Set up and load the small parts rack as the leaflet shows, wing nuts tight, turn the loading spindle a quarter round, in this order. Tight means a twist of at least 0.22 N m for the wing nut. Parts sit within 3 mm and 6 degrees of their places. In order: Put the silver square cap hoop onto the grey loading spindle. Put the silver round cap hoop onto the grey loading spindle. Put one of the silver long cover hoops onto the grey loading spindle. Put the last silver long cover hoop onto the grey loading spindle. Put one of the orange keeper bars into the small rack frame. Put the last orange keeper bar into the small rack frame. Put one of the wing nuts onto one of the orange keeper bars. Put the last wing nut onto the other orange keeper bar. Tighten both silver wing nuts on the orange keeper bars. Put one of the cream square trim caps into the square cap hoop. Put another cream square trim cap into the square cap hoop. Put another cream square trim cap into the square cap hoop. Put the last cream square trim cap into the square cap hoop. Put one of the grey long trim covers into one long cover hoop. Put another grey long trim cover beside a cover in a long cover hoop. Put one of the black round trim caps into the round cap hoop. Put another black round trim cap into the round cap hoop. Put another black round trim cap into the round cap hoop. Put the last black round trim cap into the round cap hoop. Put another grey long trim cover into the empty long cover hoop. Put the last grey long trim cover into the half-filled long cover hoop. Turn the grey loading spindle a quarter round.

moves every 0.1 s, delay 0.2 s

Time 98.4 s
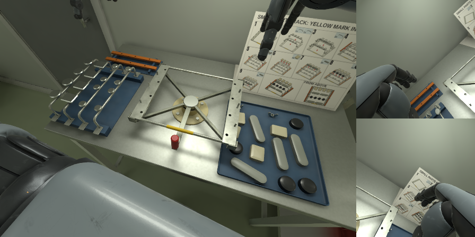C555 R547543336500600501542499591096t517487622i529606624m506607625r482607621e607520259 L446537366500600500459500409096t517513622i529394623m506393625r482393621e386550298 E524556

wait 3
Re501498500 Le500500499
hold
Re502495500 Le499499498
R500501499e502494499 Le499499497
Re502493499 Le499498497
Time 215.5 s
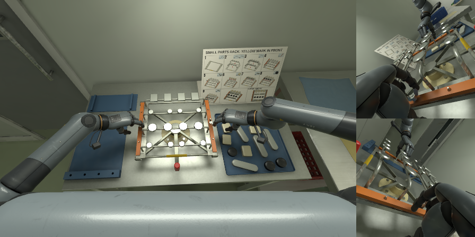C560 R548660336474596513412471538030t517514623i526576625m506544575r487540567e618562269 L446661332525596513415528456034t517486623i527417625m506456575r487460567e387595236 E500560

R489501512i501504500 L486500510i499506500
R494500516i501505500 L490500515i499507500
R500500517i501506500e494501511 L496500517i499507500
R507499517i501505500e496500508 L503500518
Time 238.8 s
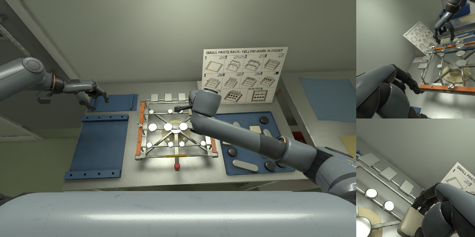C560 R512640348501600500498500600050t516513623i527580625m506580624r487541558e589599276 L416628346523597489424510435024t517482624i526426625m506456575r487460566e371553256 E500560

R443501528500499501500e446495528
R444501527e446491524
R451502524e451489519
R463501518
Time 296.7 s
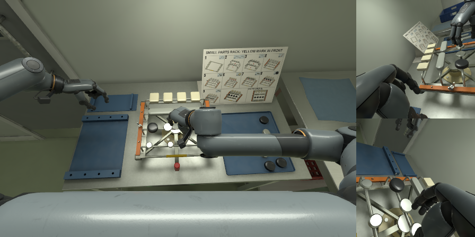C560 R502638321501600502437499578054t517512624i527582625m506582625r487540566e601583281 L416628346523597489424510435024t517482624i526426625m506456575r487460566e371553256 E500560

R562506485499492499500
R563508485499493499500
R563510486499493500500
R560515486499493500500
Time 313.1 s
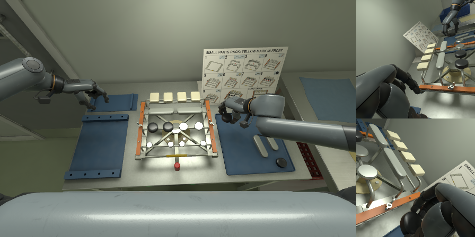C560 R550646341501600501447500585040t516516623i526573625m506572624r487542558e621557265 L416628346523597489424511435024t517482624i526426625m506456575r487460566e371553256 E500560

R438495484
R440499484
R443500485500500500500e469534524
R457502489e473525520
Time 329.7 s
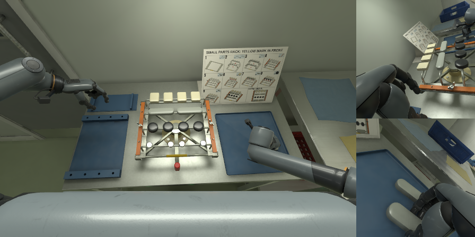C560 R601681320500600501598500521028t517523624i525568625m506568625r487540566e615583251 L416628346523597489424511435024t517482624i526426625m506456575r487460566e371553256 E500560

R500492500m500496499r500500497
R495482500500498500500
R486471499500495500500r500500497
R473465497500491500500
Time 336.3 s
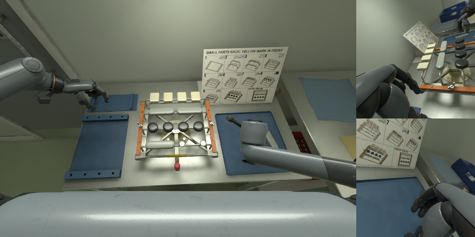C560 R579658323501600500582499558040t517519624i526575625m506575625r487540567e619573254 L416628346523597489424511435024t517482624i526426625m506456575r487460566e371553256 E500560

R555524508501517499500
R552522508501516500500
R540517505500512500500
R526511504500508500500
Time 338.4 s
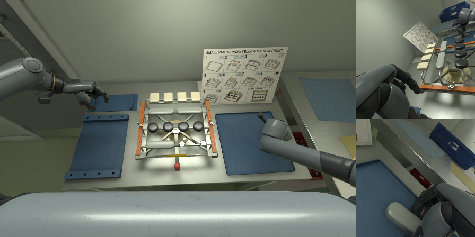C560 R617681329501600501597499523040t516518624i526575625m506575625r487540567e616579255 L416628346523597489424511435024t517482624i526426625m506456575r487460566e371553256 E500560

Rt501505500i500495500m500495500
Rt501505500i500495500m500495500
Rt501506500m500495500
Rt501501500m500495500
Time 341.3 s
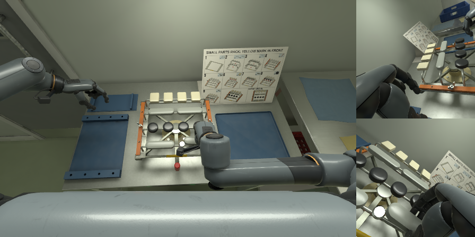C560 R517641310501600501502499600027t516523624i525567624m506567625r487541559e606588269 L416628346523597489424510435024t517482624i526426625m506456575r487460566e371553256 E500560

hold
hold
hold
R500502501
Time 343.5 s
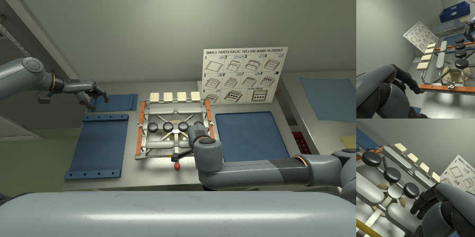C560 R513645310501600502496498600037t516518624i526572625m506572625r487541559e603591270 L416628346523597489424510435024t517482624i526426625m506456575r487460566e371553256 E500560

R542493507e532462485
R554501509500502500500e536453476
R559509509r500500501e532450472
R560514510500502500500e525452473
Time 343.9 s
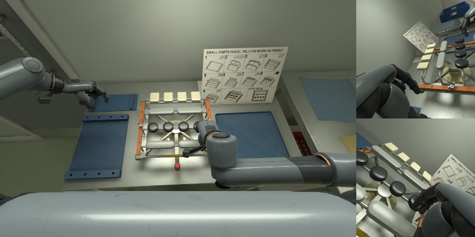C560 R524640312502600502497498600059t517509624i527584625m506584625r487540566e612581267 L416628346523597489424511435024t517482624i526426625m506456575r487460566e371553256 E500560

R559518510e518456476
R557519510500501500500
R557520510500502500500
R559520510
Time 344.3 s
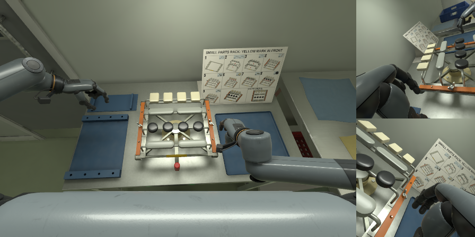C560 R549646316502600502500498600060t517508624i527584625m506584625r487540567e623560255 L416628346523597489424511435024t517482624i526426625m506456575r487460566e371553256 E500560

R559520510499501500500
R558520510499501501500
R558520510500502500500
R557520509500502500500
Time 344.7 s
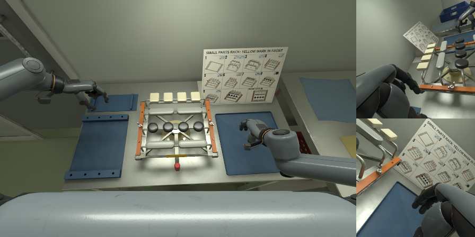C560 R574654320502600501501499600060t517508624i527584625m506584625r487540567e625550249 L416628346523597489424511435024t517482624i526426625m506456575r487460566e371554256 E500560

R558520510500502500500e500506497
R558521510e500512495
R558520510501501500500e499523491 Le500498501
R557520509500502500500e497532485
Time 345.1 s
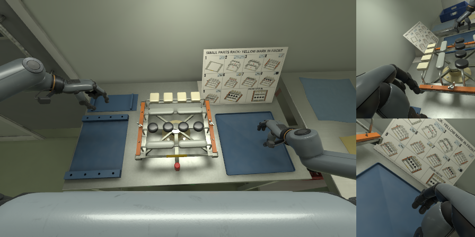C560 R599663325501600500504500600060t517508624i527584625m506585625r487540567e625550247 L416628346523597489424511435024t517482624i526426625m506456575r487460566e371553256 E500560

R557519508e493541482
R552519507500502500500e490543486
R542514505
R526509504
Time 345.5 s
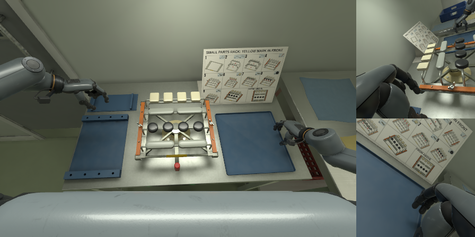C560 R623671329501600500505500600060t517508624i527584625m506585625r487540567e624563241 L416628346523597489424510435024t517482624i526426625m506456575r487460566e371553256 E500560

R512504503
hold
hold
hold
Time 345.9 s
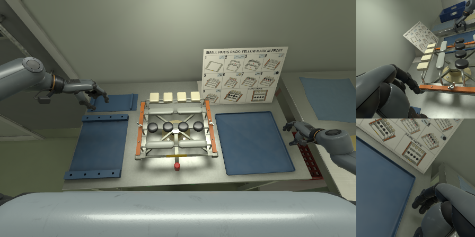C560 R636676330501600500506500600060t517508624i527584625m506585625r487540567e620573240 L416628346523597489424510435024t517482624i526426625m506456575r487460566e371553256 E500560

hold
hold
R500509501
R500517501
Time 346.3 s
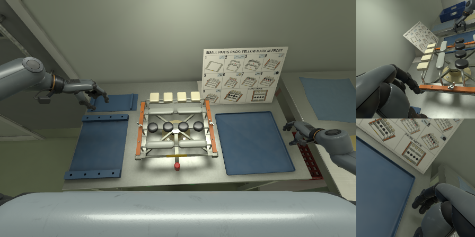C560 R636675331501600500506500600060t517508624i527584625m506585625r487540567e621573240 L416628346523597489424511435024t517482624i526426625m506456575r487460566e371553256 E500560

R499515500
R499508500
R493503499
R486501499
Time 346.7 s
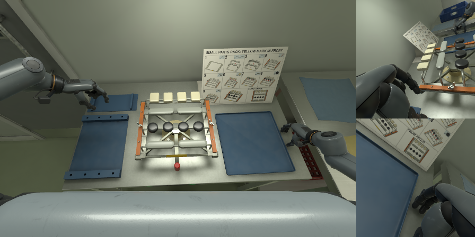C560 R636681331501600500506500600060t517508624i527584625m506585625r487540567e618578240 L416628346523597489424510435024t517482624i526426625m506456575r487460566e371553256 E500560

R483500499
R481500499
R482499499i500501500
R482499500t500501500
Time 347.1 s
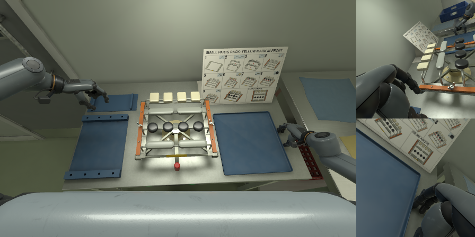C560 R631681331501600500506500600060t516508624i527584625m506585625r487540567e619577241 L416628346523597489424510435024t517482624i526426625m506456575r487460566e371553256 E500560

R481500500t501501499
R482500499
R482499499t501500499
R483499500
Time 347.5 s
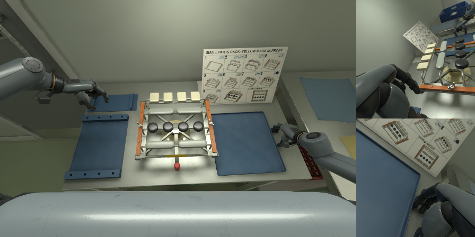C560 R623681330501600500507500600059t516509624i527585625m506585625r487540567e620574242 L416628346523597489424510435024t517482624i526426625m506456575r487460566e371553256 E500560

R489499500
hold
R500500500
Rt500499501
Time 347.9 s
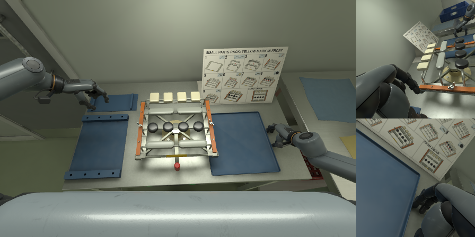C560 R618681330501600500507500600059t517509623i527585625m506585625r487540567e621571245 L416628346523597489424510435024t517482624i526426625m506456575r487460566e371553256 E500560

Rt500497501i500501500m500502500
R502498500
R503495500t501497500
R503491500t500499500i500501500
R500487499
R493478497500497500500t500501500
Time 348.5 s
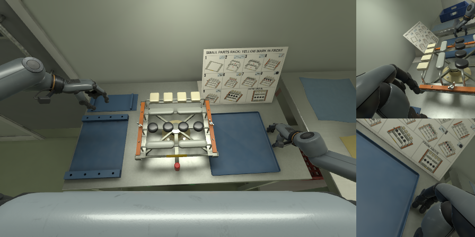C560 R618680330501600500507500600063t517506624i527586625m506586625r487540567e622570245 L416628346523597489424510435024t517482624i526426625m506456575r487460566e371553256 E500560

R484470495500493500500t500501500
R469468490500486499500
R454471485500479499500
R445474482500475499500
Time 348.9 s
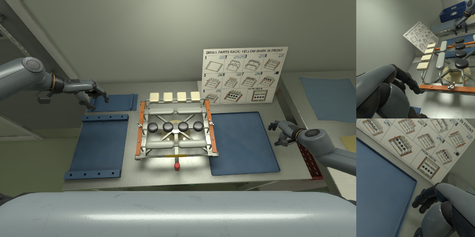C560 R615671329502600501502499600064t517506624i527587625m506586625r487540567e624560244 L416628346523597489424510435024t517482624i526426625m506456575r487460566e371553256 E500560

R442476481499473499500
R440475482500472498500
R441476482500473498500
R445478483500475499500
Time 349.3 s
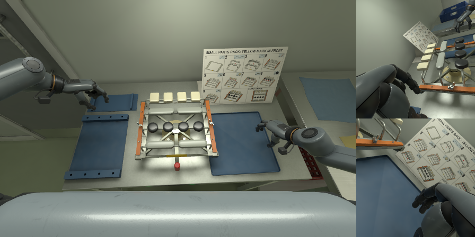C560 R593660322504600501468500595064t517506624i527587625m506586625r487540567e626549244 L416628346523597489424511435024t517482624i526426625m506456575r487460566e371553257 E500560

R450480485500477499500
R452481485500478499500
R448478484500476499500e497488516
R445479481500475499500
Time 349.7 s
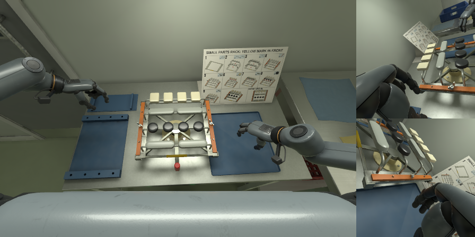C560 R570651314506600503436501577064t517506624i527587625m506586625r487540567e625540250 L416628346523597489424510435024t517482624i526426625m506456575r487460566e371553256 E500560

R441482477501472498500
R440485478502471498500
R440493478501471499500
R440501479501472499500
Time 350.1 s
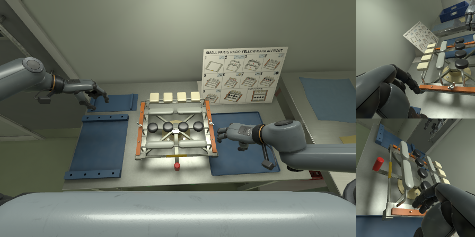C560 R546642307506600507413502549064t517506624i527587625m506586625r487540567e623536260 L416628346523597489424510435024t517482624i526426625m506456575r487460566e371553257 E500560

R440509480502472499500
R442516481502473499500
R443520481502474500500
R449519482502477501500
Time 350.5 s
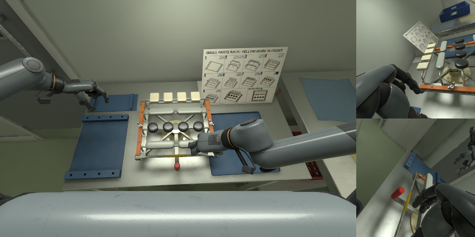C560 R520642298504599511400503508064t517506624i527587625m506586625r487540567e613542283 L416628346523597489424510435024t517482624i526426625m506456575r487460566e371553256 E500560

R462514486501483501500
R477508491501490501500
hold
R499501498500499501500
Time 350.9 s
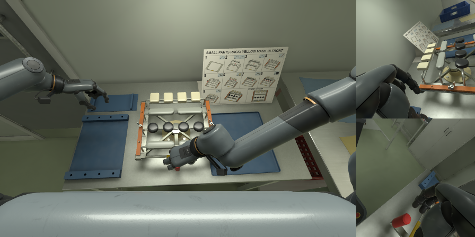C560 R500650291501599514403504475064t517506624i527587625m506586625r487540567e594551303 L416628346523597489424510435024t517482624i526426625m506456575r487460566e371553256 E500560

hold
R500500500
R500502501t500504500i500496500m500495500
R501508501t500510500i499490500m500490500
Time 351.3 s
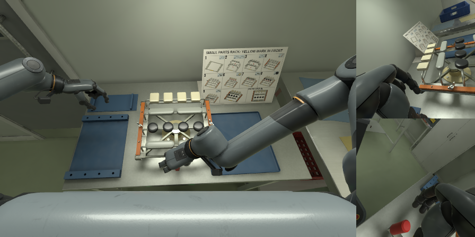C560 R497651290499599515404504472064t517506624i527587625m506586625r487540567e590552305 L416628346523597489424510435024t517482624i526426625m506456575r487460566e371553257 E500560

R503513500t500511500i499489500m500489500
R502515500t500503500i500499500m500499499
R501515500i500499500m500498500
R500513500t500503500i500498500m500498500
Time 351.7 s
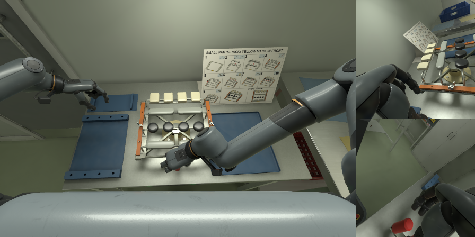C560 R498654290499599515404504472048t517514624i526578625m506578625r487540567e591554304 L416628346523597489424511435024t517482624i526426625m506456575r487460566e371553256 E500560

R500509500t500502500i500497500m500497500
Rt500501500
Rt500501500i500499500m500499500
Rt500505499i500497499m500497499r500500499
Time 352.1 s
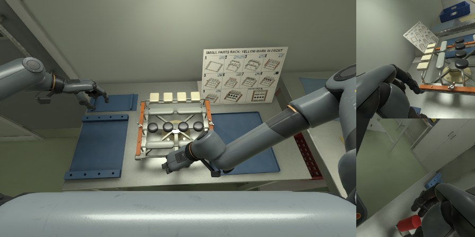C560 R498660290499599514404503472043t517516624i526576625m506576625r487540567e591559304 L416628346523597489424510435024t517482624i526426625m506456575r487460566e371553256 E500560

Rt500501500i500499500m500499500r500500501
Rt500505499i500497499m500497499r500500499
Rt500503500i500497500m500497500r500500501
Rt500504500i500495500m500496500
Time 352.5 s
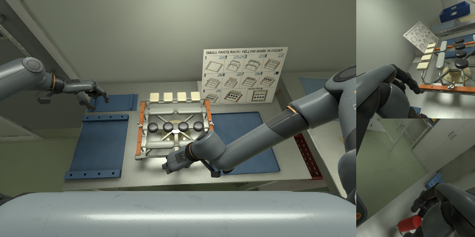C560 R498660290499599515404503472039t517518623i526575625m506574624r487540567e591559304 L416628346523597489424510435024t517482624i526426625m506456575r487460566e371553256 E500560

Rt500503501m500496501
Rt500503500i500496500m500496500
Rt500504500i500496500m500495500
Rt500505500i500496500m500495500
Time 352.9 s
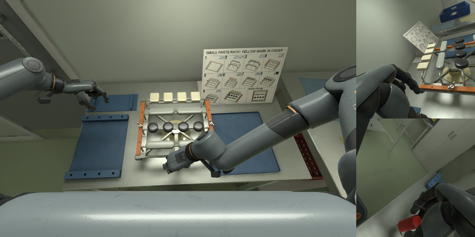C560 R498660290499599515404504472031t517522624i526570624m506569625r487540567e591559303 L416628346523597489424511435024t517482624i526426625m506456575r487460566e371553256 E500560

Ri500496500m500495500
Rt500504500i500496500m500500501
Rt500504500i500496500m500501500
Rt500505500i500501500
